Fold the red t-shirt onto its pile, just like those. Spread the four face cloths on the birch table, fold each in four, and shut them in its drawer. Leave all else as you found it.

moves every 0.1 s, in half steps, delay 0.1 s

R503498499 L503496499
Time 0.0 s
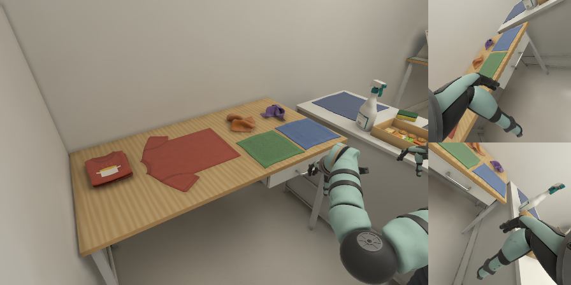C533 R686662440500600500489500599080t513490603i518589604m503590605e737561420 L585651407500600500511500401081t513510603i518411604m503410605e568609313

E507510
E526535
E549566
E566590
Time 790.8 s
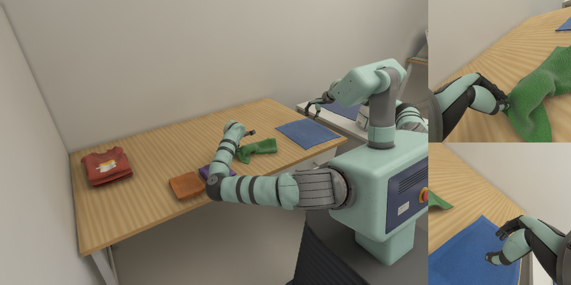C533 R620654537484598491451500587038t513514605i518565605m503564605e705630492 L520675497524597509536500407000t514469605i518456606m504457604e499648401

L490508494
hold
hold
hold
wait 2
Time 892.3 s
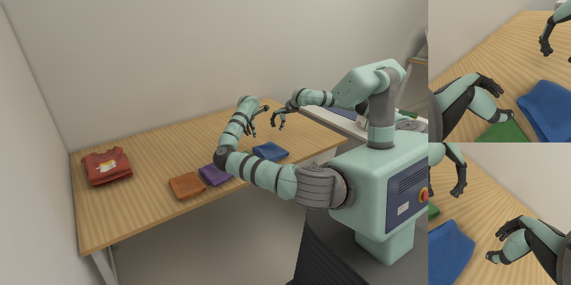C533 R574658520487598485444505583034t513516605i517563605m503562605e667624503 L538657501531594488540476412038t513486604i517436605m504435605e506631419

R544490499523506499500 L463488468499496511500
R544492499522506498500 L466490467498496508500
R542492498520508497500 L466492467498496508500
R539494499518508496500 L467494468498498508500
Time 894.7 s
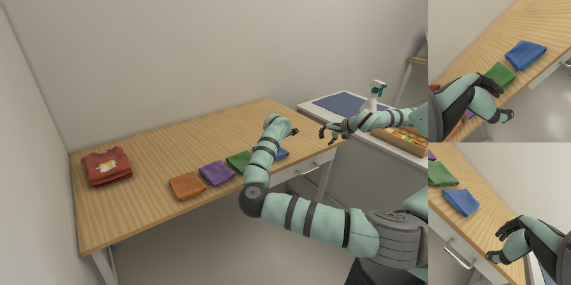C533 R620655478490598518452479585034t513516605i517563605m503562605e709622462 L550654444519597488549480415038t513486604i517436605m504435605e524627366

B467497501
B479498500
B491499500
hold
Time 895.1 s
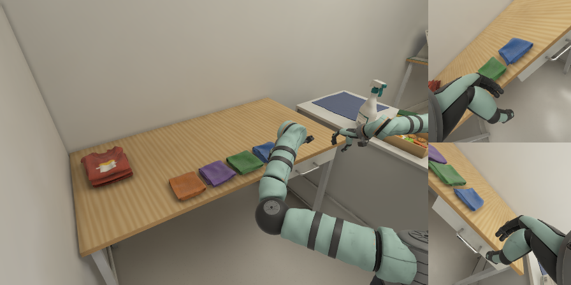C533 R628655468490598518451479585034t513516605i517563605m503562605e718622449 L558654433519597488549480415038t513486604i517436605m504435605e534627353

hold
hold
hold
hold
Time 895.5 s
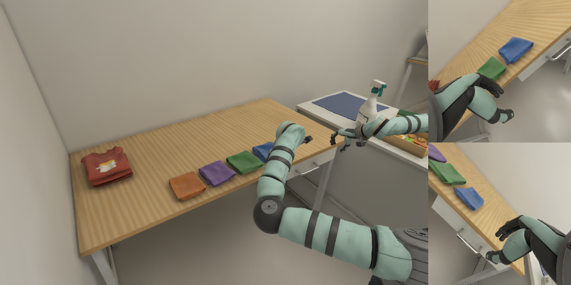C533 R627656469490598518451480585034t513516605i517563605m503562605e718622449 L557655434519597488549479415038t513486604i517436605m504435605e533627353

hold
hold
R498508499505500503500
R498518496509500505500
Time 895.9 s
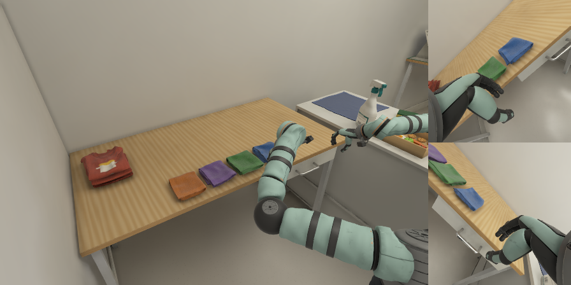C533 R627656468490598519451479585034t513516605i517563605m503562605e718622449 L557654434519597488549480415038t513486604i517436605m504435605e533627352

R498522495510500506500
R498526496514500508500
R494530499514500508500
R493534501514500508500
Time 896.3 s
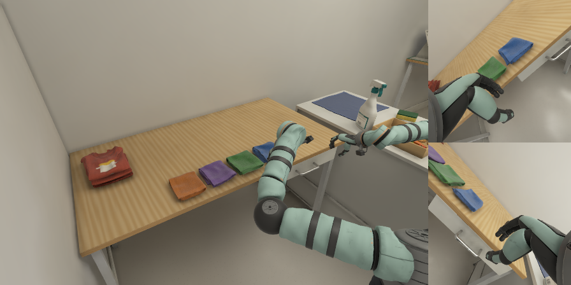C533 R626662468485595527453469582034t513516605i517563605m503562605e719627449 L558654434519597488549480415038t513486604i517436605m504435605e533627352

R493536501516502509500
R492536502516502509500
R491538504516500509500
R493540505516500509500
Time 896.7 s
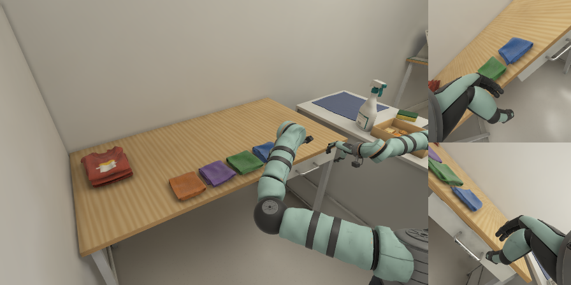C533 R624671470478589539456455578034t513516605i517563605m503562605e718638447 L557654434519597488549480415038t513486604i517436605m504435605e533627352

R492540507516500509500e493534492
R491540508514500508500e491532492
R490542510514500508500e491534492
R490542513514500508500
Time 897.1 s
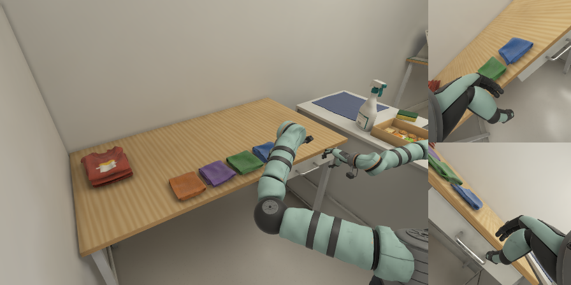C533 R622680472474584548459445573034t513516605i517563605m503562605e717644446 L558654434519597488549480415038t513486604i517436605m504435605e533627352

R489538515514500508500
R488538516514500508500
R487538518510500506500
R489536519509500505500
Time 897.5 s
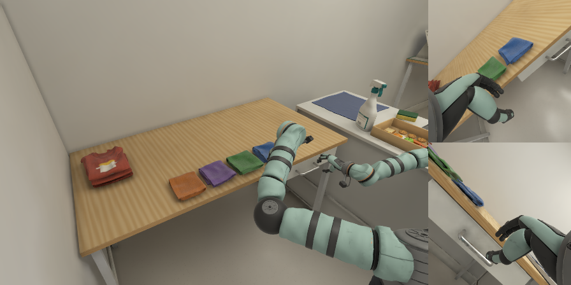C533 R619689476469577556462436567034t513516605i517563605m503562605e714651443 L558654434519597488549480415038t513486604i517436605m504435605e533627352

R488532521e479512497
R487530523e475506500
R488526521e475506500
R489524519
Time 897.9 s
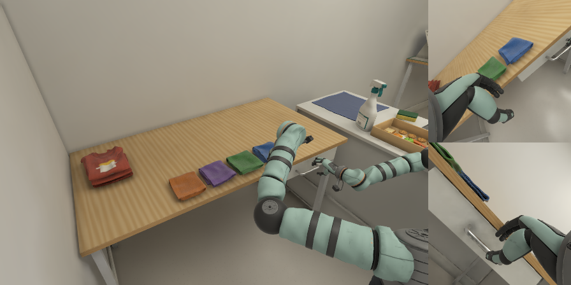C533 R616697482468575558463433565034t513516605i517563605m503562605e710655442 L557654434519597488549480415038t513486604i517436605m504435605e533627352

R489522519
R490518517
R492516514
R494514510
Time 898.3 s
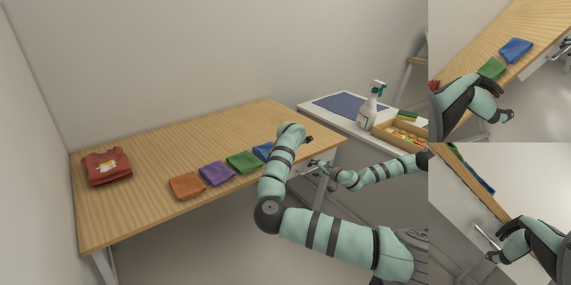C533 R613703486468575558463434565034t513516605i517563605m503562605e705657442 L557654434519597488549480415038t513486604i517436605m504435605e533627352

R497506505
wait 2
Rt500505499i500498500m500498500
R500498500t500507499i500496500m500496500
Rt500506500m500496500
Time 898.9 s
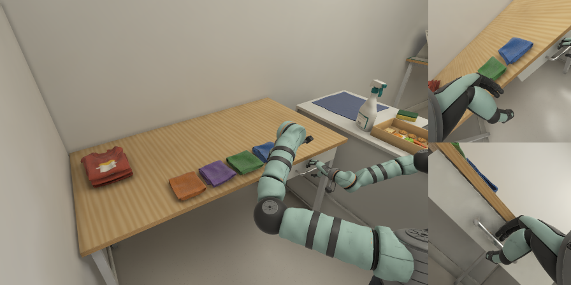C533 R612704487468575558463434565033t513517605i517562605m503562605e704658441 L557654434519597488549480415038t513486604i517436605m504435605e533627352

Ri500496500m500496500
Rt500503500i500496500m500496500
Rt500504500i500496500m500496500
Rt500504500i500496500m500496500
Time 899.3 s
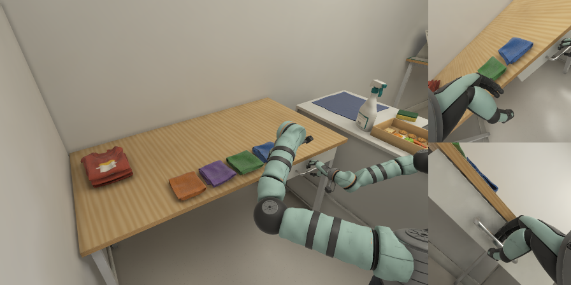C533 R612705487468575558463434565022t513523604i517558605m503557605e704658441 L557654434519597488549480415038t513486604i517436605m504435605e533627352

Ri500496500m500496500
Rt500504500i500496500m500496500
Rt500504500i500496500m500496500
Rt500504500i500496500m500496500
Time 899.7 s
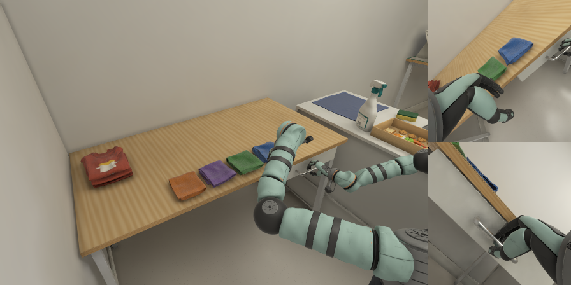C533 R612705487468575558463434565013t513527604i517553605m503552605e704658441 L557654434519597488549480415038t513486604i517436605m504435605e533627352

Rt500504500i500496500m500496500
Rt500504500i500496500m500496500
Rt500505500i500496500m500495500
Rt500499500i500495500m500495500
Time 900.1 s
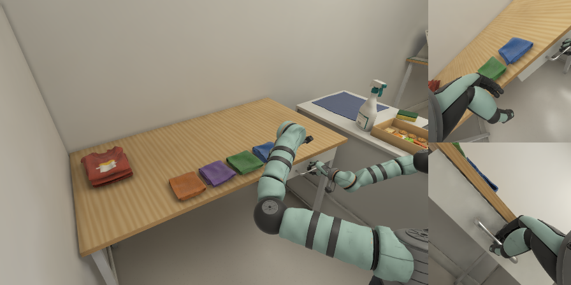C533 R612705487468575558463434565005t513530605i517548605m503548605e704658441 L557654434519597488549480415038t513486604i517436605m504435605e533627352

Rt500501499i500497500m500499500
Rt501514495i500492497m500497498
Rt503527487i499485492m500493495
Rt505534481i499480488m501490494
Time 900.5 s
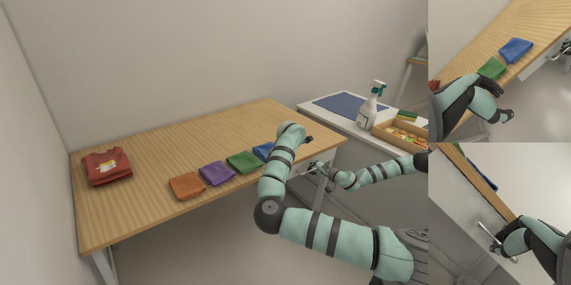C533 R612705487468575558463434565002t513531604i518546606m503546606e704658441 L557654434519597488549480415038t513486604i517436605m504435605e533627352

R501494498502500501500t504531482
Rt504529483
Rt504528484 L503494495
hold
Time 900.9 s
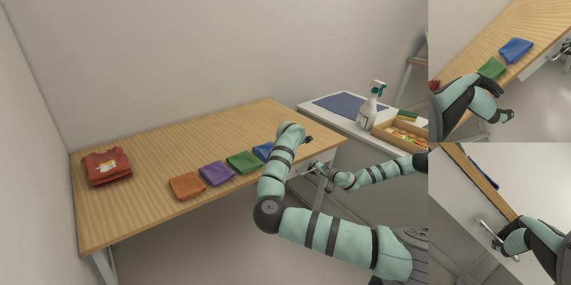C533 R612706488468575558464433565000t513536603i517543604m505542603e704658441 L557654434519597488549479415038t513486604i517436605m504435605e533627352

Ri499483491
hold
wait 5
R505488491
R510488483
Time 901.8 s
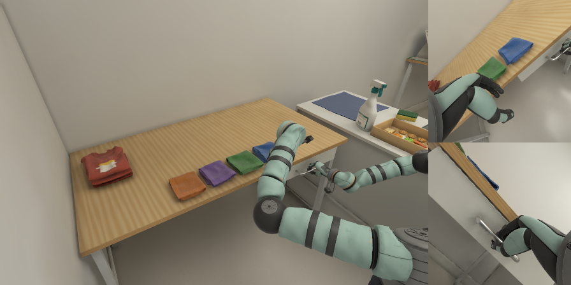C533 R612706488467574558464433565000t514536603i518543604m505542603e704658441 L558654434519597488549479415038t513486604i517436605m504435605e533627352

R512488475
R517488466
R520488461502498501500
R521488459
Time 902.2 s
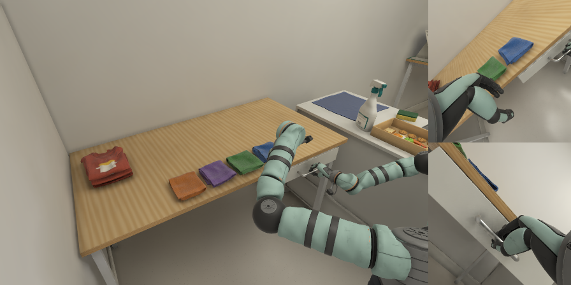C533 R614706484467574558464433565000t514537603i518545604m505543604e706659441 L557655434519597487549479415038t513486604i517436605m504435605e533627352

R521488459
R522488457
R523488456
R526488455
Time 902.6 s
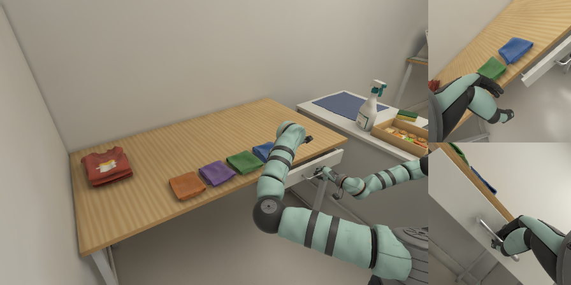C533 R618706478467574559464433564000t514537603i518545604m505543604e711661439 L557655434519597487549479415038t513486604i517436605m504435605e533627352

R525488452
R526490450
R526490450
R528490451
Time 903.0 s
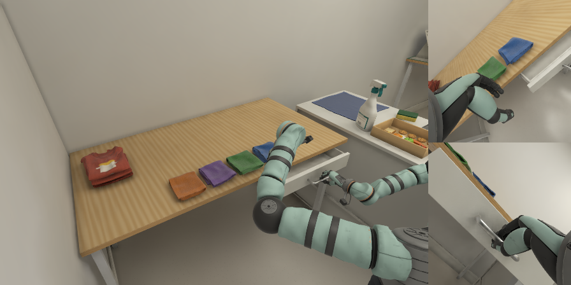C533 R622706470467574559464433564000t514537603i518545604m505543604e716664436 L557654434519597487549479415038t513486604i517436605m504435605e533627352

R529490450
R527490449
R526490450
R528490451
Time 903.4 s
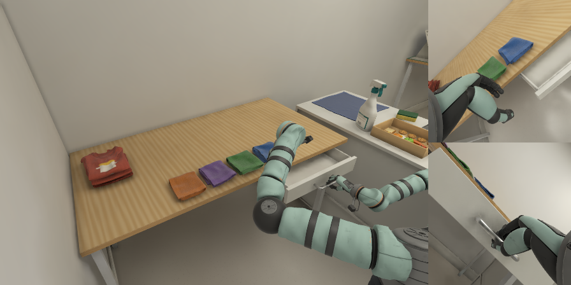C533 R627706461467574559464433564000t514537603i518545604m505543604e721667433 L557655434519597487549479415038t513486604i517436605m504435605e533627352

R528490451
R527490453
R524490454
R526490455
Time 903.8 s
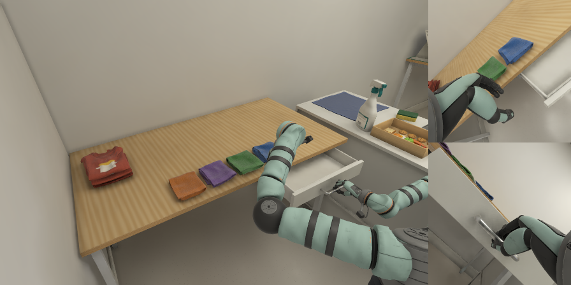C533 R632706453467574559464433564000t514537603i518545604m505543604e725670429 L557655434519597488549479415038t513486604i517436605m504435605e533627352

R525490457
R524490458
R523490460
R522490462
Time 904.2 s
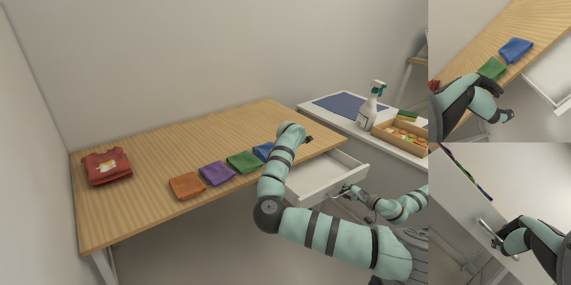C533 R636706446467574559464433564000t514537603i518545604m505543604e729672426 L557655434519597488549479415038t513486604i517436605m504435605e533627352

R520490465
R518490469
R516490472
hold
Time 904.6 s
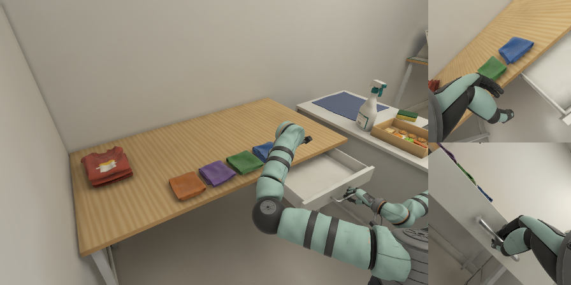C533 R638706441467574559463433564000t514537603i518545604m505543604e732674423 L557655434520597488549479415038t513486604i517436605m504435605e533627352

hold
hold
Re505510487
Re515528458
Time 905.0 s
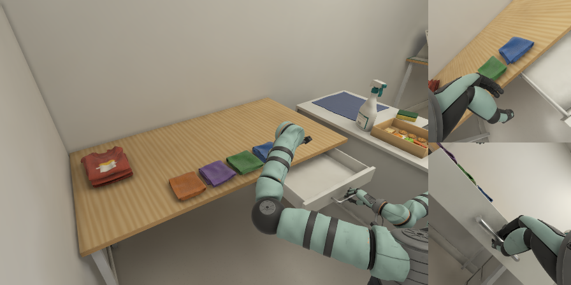C533 R638706441467574559463433564000t513538603i518545604m505543604e732674422 L557655434520597488549479415038t513486604i517436605m504435605e533627352

Re520542436
Re520544424
R501496498500500500500
hold
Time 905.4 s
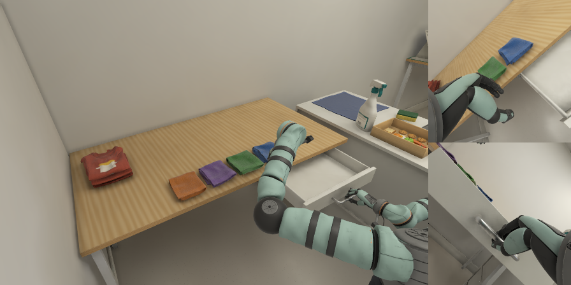C533 R639706440467574558464433565000t514538603i519545604m505542604e734678417 L558654434519597488549479415038t513486604i517436605m504435605e533627352

hold
Ri498481490
hold
Rt504526484 E497500
Rm499493496 E481500
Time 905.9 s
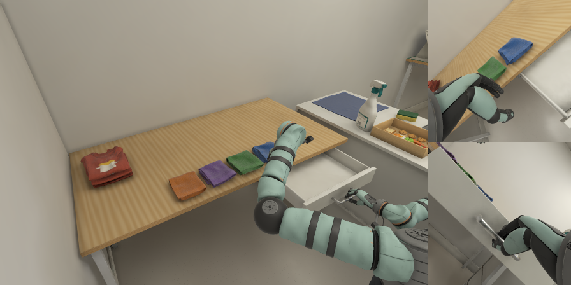C533 R639706440467574558464433565000t513539602i517545604m505542603e734678417 L558654434519597488549479415038t513486604i517436605m504435605e533627352

E454500
Rt504525484 E421500
Ri500482490 E391500
E368500
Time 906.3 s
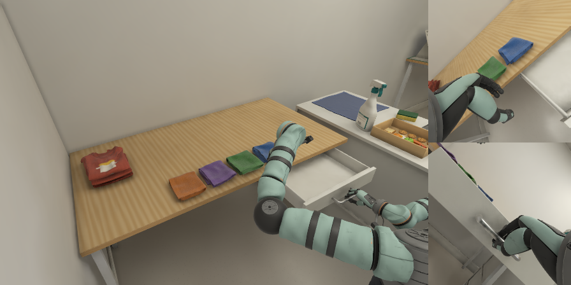C533 R638706440467574558464433565000t513539602i517545604m503541603e734678417 L557654434519597488549479415038t513486604i517436605m504435605e533627352

Rt504523484 E354500
Ri501483491 E351500
Ri501484491 E358500
Rt504522485 E374500
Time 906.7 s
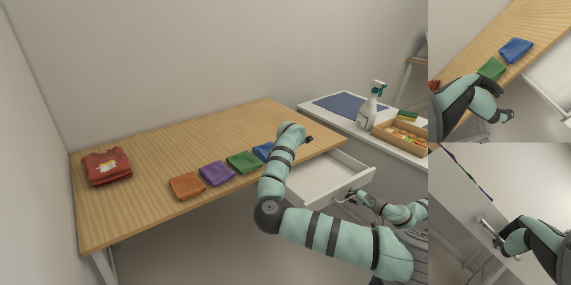C533 R638707440467574558463433565000t512539601i515544604m503541603e734678417 L557654434519597488549479415038t513486604i517436605m504435605e533627352

Rt504521485i502485492 E400500
R503492498t503520485 E434500
Ri503486493
Rt504520485
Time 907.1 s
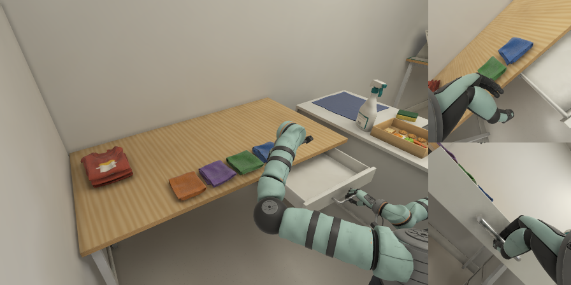C533 R638707441467574558463433565000t512538600i514544603m503540602e734678417 L557654434519597488549479415038t513486604i517436605m504435605e533627352

Ri503487493
Rt503519486
Rt503518486i504488494
hold
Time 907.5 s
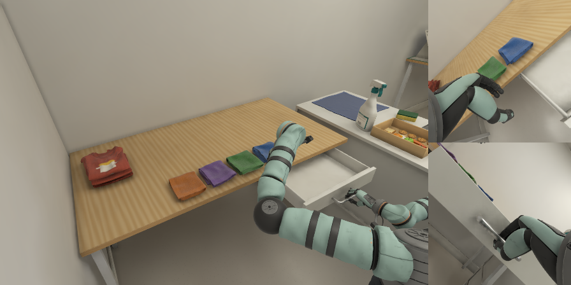C533 R638707441467574558463433565000t512538599i514544603m503539602e734678417 L557654434519597488549479415038t513486604i517436605m504435605e533627352

Ri501490495m501496498
R504490493t502518488i495494497
R507488496t502519489i495493497 B499502500
R511488500t502520490i495490496 B499505500
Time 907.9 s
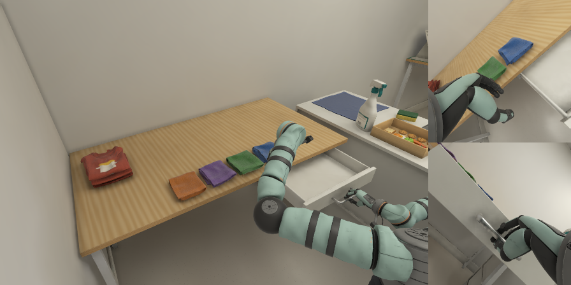C533 R638707441467574558464433565000t514539597i521543602m503538601e734678417 L557654434519597488549479415038t513486604i517436605m504435605e533627352

R517488503t502520490i496488495 B499508499
R518488507t503521490i496486494m501496498 B499510499
R521488510t503521489i497485493m501495497 B498511500
R524488513t503522488i499482491 B498513500
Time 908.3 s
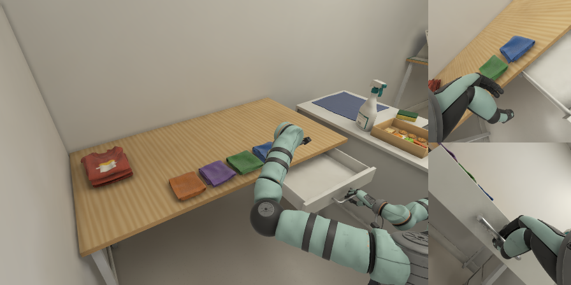C533 R638707441467575558464433565000t513540600i516545604m504539602e734676415 L555654432519597488549479415038t513486604i517436605m504435605e531627351

R525490514i500481490m500494496 B498514500
R525490514t503523487i500480490 B498514500
R524490513i498481490e518474513 B498514500
R523490514 B498514500
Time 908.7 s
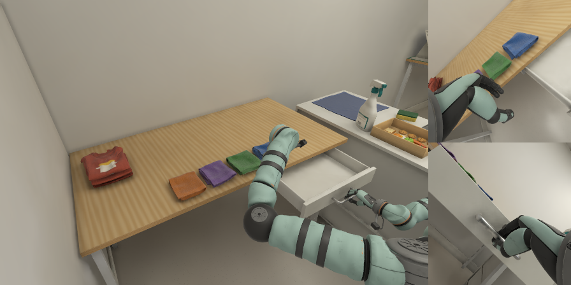C533 R639707441467574558464433565000t514541600i518545604m506540603e734672412 L550654428519597488549479415038t513486604i517436605m504435605e526627347

R521490513m498493495 B498514500
R520490511t502524487 B498512500
R516490507 B498510500
R514490506 B498508500
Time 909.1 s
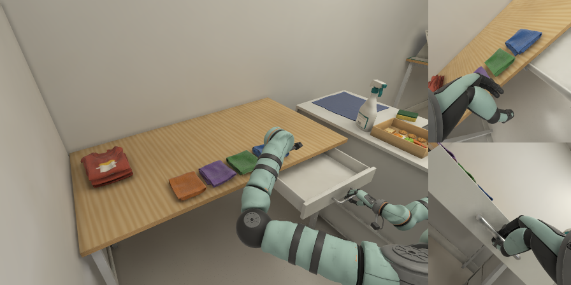C533 R639707441467574558464433565000t514541601i519545605m506540603e733667410 L545654424519597488549479415038t513486604i517436605m504435605e521627343

R508490503t502523486m498491494 B499506500
R506490500 B500504500
hold
Rm500493495
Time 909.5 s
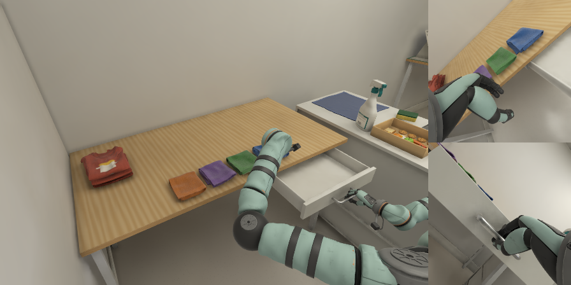C533 R639707441467574558464433565000t513541601i519545605m504540602e732666409 L544654423519597488549479415038t513486604i517436605m504435605e519627341

hold
Rt503523485i497481490m501494496
Rm501496498
hold
Rt504524485i497482491
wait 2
R500496497e500506494
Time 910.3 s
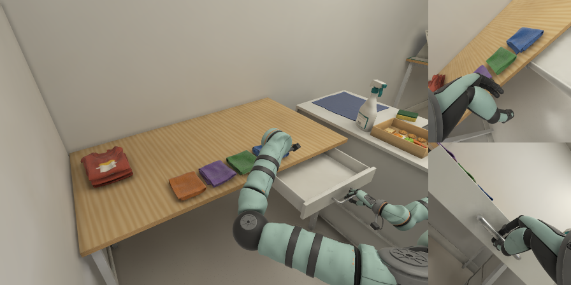C533 R639707441467574558464433565000t512541601i519545605m502539602e732666409 L544654423519597488549479415038t513486604i517436605m504435605e519627341

Re507526468
Re514542441
Rt504524485e512548429
Re506550424
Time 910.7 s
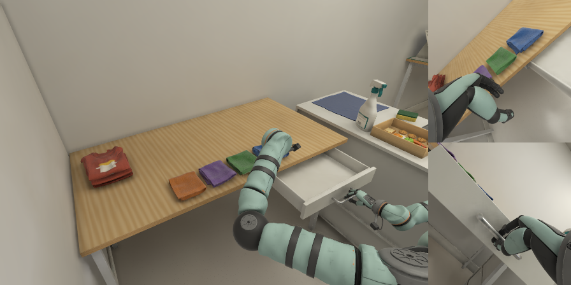C533 R638707441467574558464433565000t512542601i519544604m502539602e734671401 L544654423519597488549480415038t513486604i517436605m504435605e519627341

Re497550418
Re492546421
Re490528450
hold
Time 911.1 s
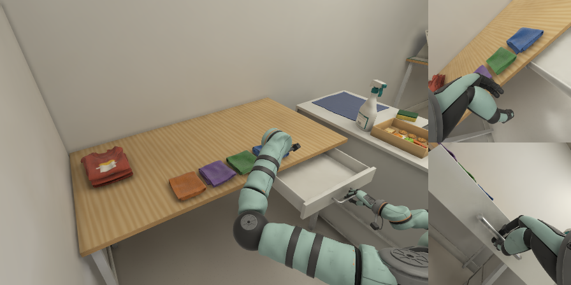C533 R638707441467574558464433565000t512542601i519544604m502539602e734681384 L544654423519597488549479415038t513486604i517436605m504435605e519627341

hold
hold
E505500
E525500
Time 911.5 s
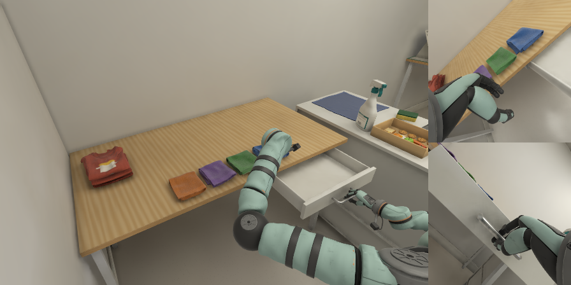C533 R638707441467574558464433565000t512542601i519545605m502539602e734683381 L544654423519597488549479415038t513486604i517436605m504435605e519627341

E555500
Rt504524484 E588500
E616500
E634500
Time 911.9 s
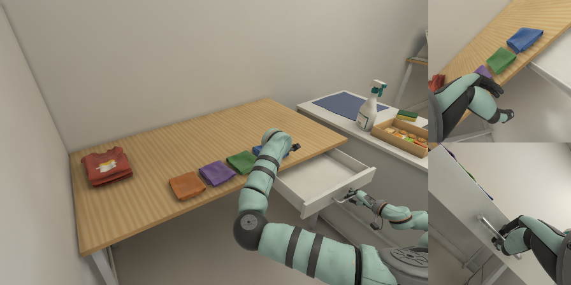C533 R638707441467574558464433565000t512542601i519545605m502539602e734683381 L544654423519597488549479415038t513486604i517436605m504435605e519627341

E642500
Rt504523484 E637500
Rt504524483i498483492 E620500
Rt503523483i499484493 E592500
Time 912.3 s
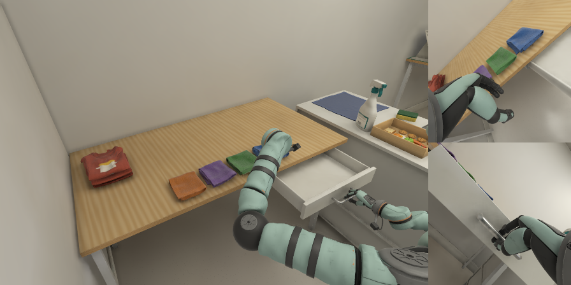C533 R638707441467574558464433565000t512543600i519545605m502539602e734683381 L544654423519597488549479415038t513486604i517436605m504435605e519627341

Ri499483492 E558500
Rt504522483i501481490
Rt504519486m502496498
Ri503481490
